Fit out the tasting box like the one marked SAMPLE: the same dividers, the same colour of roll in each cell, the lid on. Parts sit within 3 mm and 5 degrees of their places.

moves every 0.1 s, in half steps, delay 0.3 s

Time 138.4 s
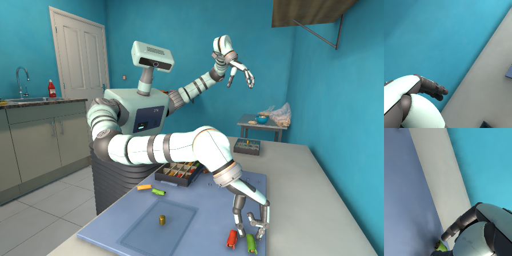C513 R529574331495594465599500485007t513525605i513552606m505536562e440541375 L549501461500600500417500556081t513510603i518411604m503410605e533484544

Rm500500497
Rt500508498i501493498
Rt501507499i501494499m500500497
hold
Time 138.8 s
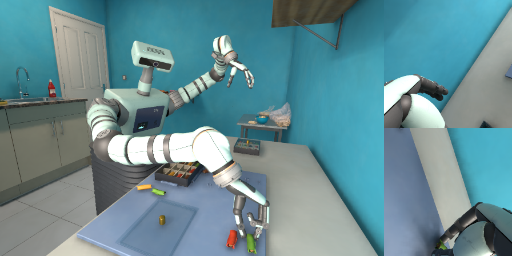C513 R529574331495594465599500485004t513526604i513549605m505536561e440541375 L549501461500600500417500556081t513510603i518411604m503410605e533484544

R497492503
R497480503503502499500
R493464508504502499500m500500498
R482448530509504499500
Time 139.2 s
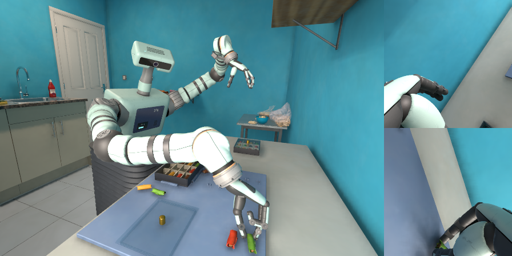C513 R529574332495594465599500485003t513527605i513549606m505537558e440541375 L549501461500600500417500556081t513510603i518411604m503410605e533484544

R469442553511506498500
R459456573514508496500
R450476585516508497500
R449490588516506497500
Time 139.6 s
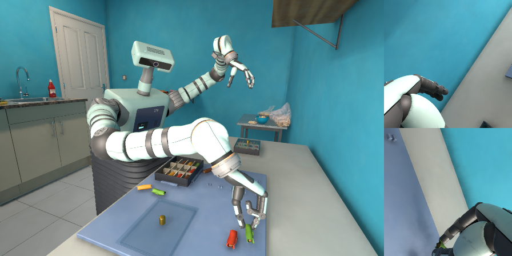C513 R527566336495595470598500483003t513527605i514549606m505537556e435539372 L549501461500600500417500556081t513510603i518411604m503410605e533484544

R450496591518506498500
R448498592518506498500e454492487
R448498592516508497500
R448498592516508497500
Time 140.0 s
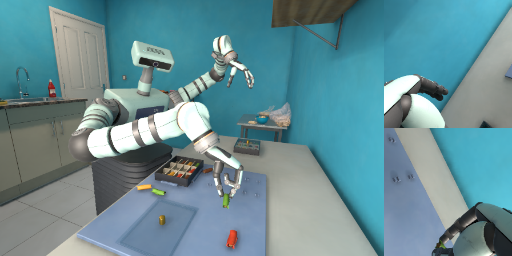C513 R517562354497598480597499477003t513527605i514549606m505537556e423539368 L549501461500600500417500556081t513510603i518411604m503410605e533484544

R448496592518506498500
R448498592518506498500
R448498592516506497500
R448498592516506497500
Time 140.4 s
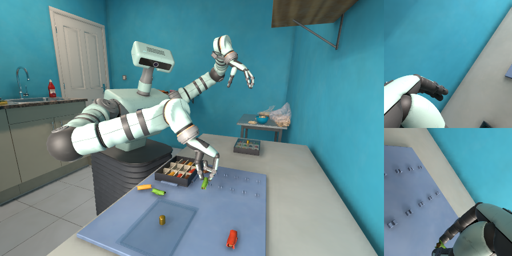C513 R506562374499600491596499472003t513527605i514549606m505537556e413536365 L549501461500600500417500556081t513510603i518411604m503410605e533485544

R448498592516508497500
R452500585516506497500
R458502574514504496500
R469504555511504498500
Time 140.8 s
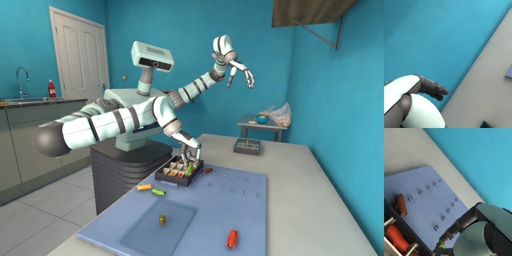C513 R494562394502600502594499467003t513527605i514549606m505537556e407533365 L549501461500600500417500556081t513510603i518411604m503410605e533485544

R480504535
R490502518504502501500
R497498508
hold
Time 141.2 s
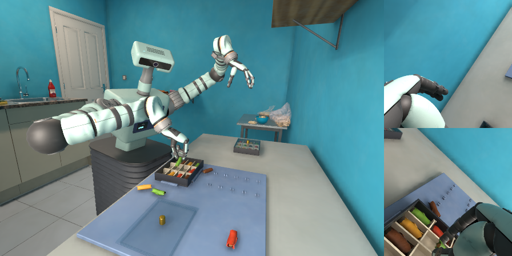C513 R487563408505599510593499463003t513527605i514549606m505537556e406532365 L549501461500600500417500556081t513510603i518411604m503410605e534485544

hold
R499500497
R498504493
R497512495498500499500
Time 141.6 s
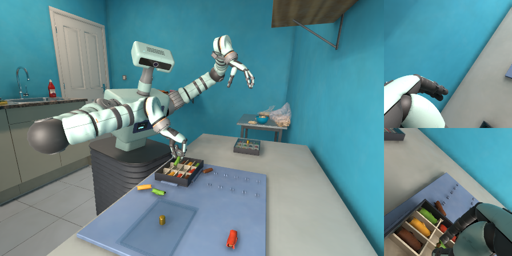C513 R486563409504599511593500463003t513527605i514549606m505537556e406532365 L549501461500600500417500556081t513510603i518411604m503410605e534485544

R498520499
R498520499
R498514499t501505499i500496499
R498506499t500502500i500499500
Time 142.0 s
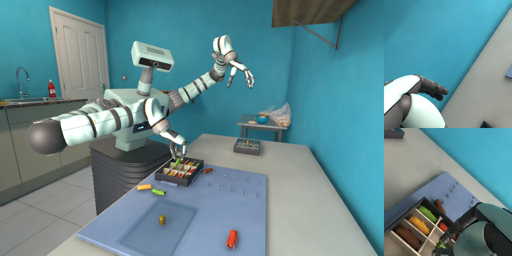C513 R486566408504599510593500463003t513527605i514549606m505537556e405534365 L549501461500600500417500556081t513510603i518411604m503410605e533485544

Rt500499500i500501500
Rt500498500
Rt500498500i500502500
Rt500497500i500502500
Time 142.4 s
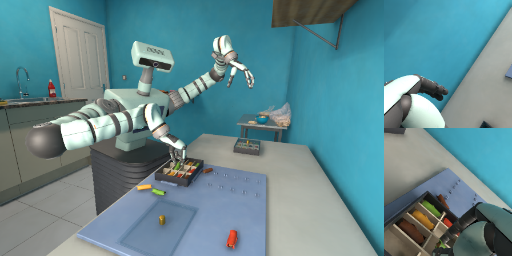C513 R486569407504599510593500463004t513527605i513550606m505537556e404535365 L549501461500600500417500556081t513510603i518411604m503410605e533485544

Rt500495499i500507499m500500501
Rt500496499i500505499m500500502
R497496501t500499500m500501503
R496486499500496500500t500501500i499501500m500501503
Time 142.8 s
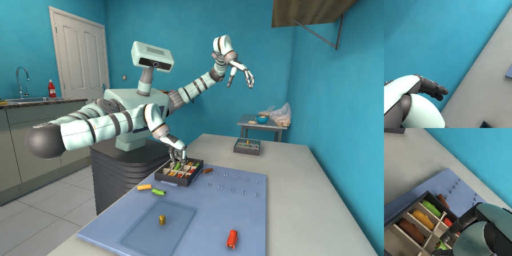C513 R486569407504599510593500463008t513524605i513551606m505537556e404535365 L549501461500600500417500556081t513510603i518411604m503410605e534485544

R493474496499492502500t500498500i499504500m500501503
R482474479497482501500t500492500i500509500m500500502e462488500
R467482461496472501500t500486500i500514500
R458490450496468501500t500486500i500513500m500500501
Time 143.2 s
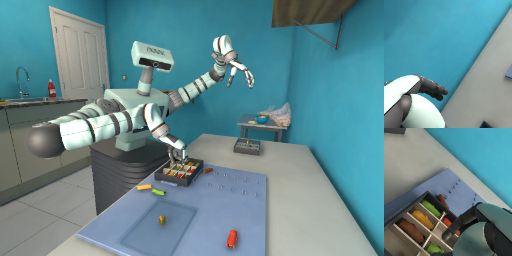C513 R485567407504599510594500465012t513522605i513556605m505537559e403533365 L549501461500600500417500556081t513510603i518411604m503410605e533485544

R457494447494466500500t500491500m500499502
R457496447494466500500
R455496447493464502500
R455498447493464502500
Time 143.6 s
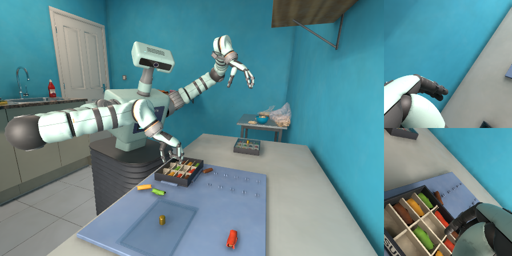C513 R478565398501600508599500485032t513509605i513570605m505537561e385526367 L549501461500600500417500556081t513510603i518411604m503410605e534485544

R456498449494464500500
R459500452494468498500
R463500458494472498500
R472500470496478499500
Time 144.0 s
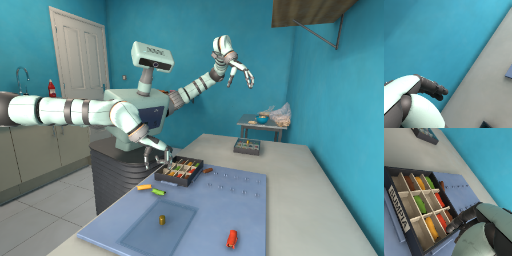C513 R469565386499600504599500511035t513506605i513572605m505536563e373508375 L549501461500600500417500556081t513510603i518411604m503410605e534485544

R480502483498486499500
R487502494498492499500
R494498500
hold
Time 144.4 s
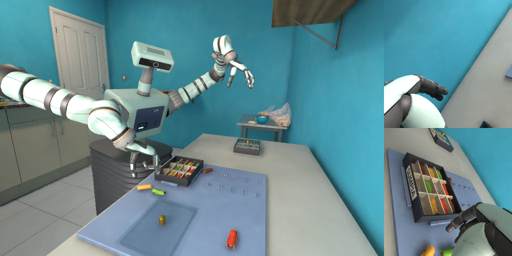C513 R463565377501600501596499529035t513506605i513572605m505536563e372499380 L549501461500600500417500556081t513510603i518411604m503410605e534485544

R497496503
R497500503
R497518503499498502500
R497536503499496502500
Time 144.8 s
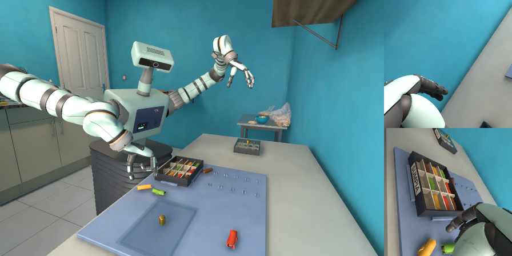C513 R462566376501600500595499531035t513506605i513572605m505536563e372499380 L549501461500600500417500556081t513510603i518411604m503410605e534485544

R497536501
R497524501t500503500i500497500
R497510503t500505500i500495500
R496502505t500505500i500495500
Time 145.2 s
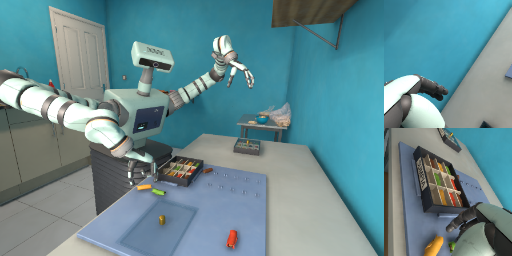C513 R462572376500600500594500533035t513506605i513572605m505536563e373505377 L549501461500600500417500556081t513510603i518411604m503410605e534485544

Rt500505500i500495500
Rt500504500i500495500
Rt500504500i500495500
Rt500504500i500495500
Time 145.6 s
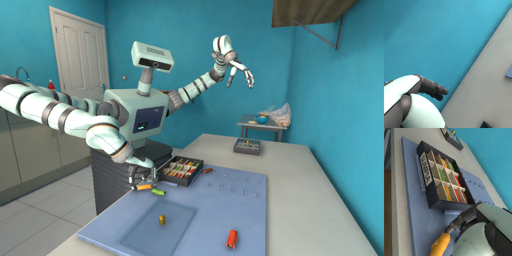C513 R462574377500600500594500533028t513511605i513567605m505536563e373506376 L549501461500600500417500556081t513510603i518411604m503410605e534485544

Rt500501500i500498500
Rt500504499i500496499m500500498
Rm500500497
Rt500506499i501495499
R497494501m500500497
R496492499m500500497
R491492489t500504500i500495500
R486494478
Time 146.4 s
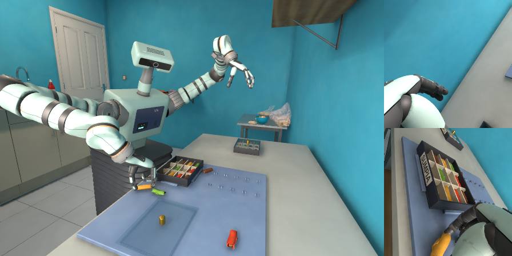C513 R462574377500600500594500533023t513514604i513563605m505536560e373506376 L549501461500600500417500556081t513510603i518411604m503410605e534485544

R482496466
R479496455t500505499i500495499m500501499
R481496462
R487496477
